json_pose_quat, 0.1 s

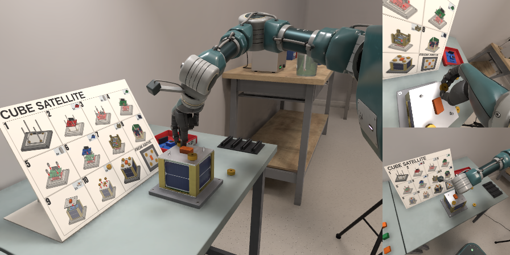R 511 -133 122, 0 1 -100, 54 -84 0, 16, tips 15 32 124, 24 62 125, 6 63 125, -10 42 57, -22 41 52. Base. Camera 269 620 420, 26 -91 -31, -96 -27 -1
{"arm": {"position": [0.511, -0.133, 0.122], "rotation": [0.002, -0.960, -0.279, -0.003], "gripper": 0.016, "thumb": [0.015, 0.032, 0.124], "index": [0.024, 0.062, 0.125], "middle": [0.006, 0.063, 0.125], "ring": [-0.010, 0.042, 0.057], "little": [-0.022, 0.041, 0.052]}, "base": [0.000, 0.000, 0.000]}

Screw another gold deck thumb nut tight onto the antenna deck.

{"arm": {"position": [0.511, -0.132, 0.123], "rotation": [-0.002, -0.948, -0.317, 0.002], "gripper": 0.015, "thumb": [0.015, 0.031, 0.124], "index": [0.025, 0.062, 0.125], "middle": [0.006, 0.064, 0.125], "ring": [-0.009, 0.042, 0.056], "little": [-0.021, 0.040, 0.052]}}
